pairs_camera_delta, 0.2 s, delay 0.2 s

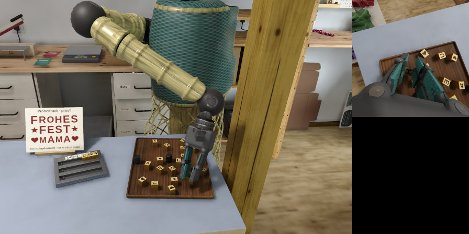R 44 176 863, -27 96 1, -87 -25 42, 21. Base. Camera 1460, 4 -88 -47

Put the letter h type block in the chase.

position x=-60 y=-43 z=-4 rotation rx=-0.3 ry=+5.9 rz=+3.1 grip=-21 | base forward=+0 left=+0 turn_left=+0.0
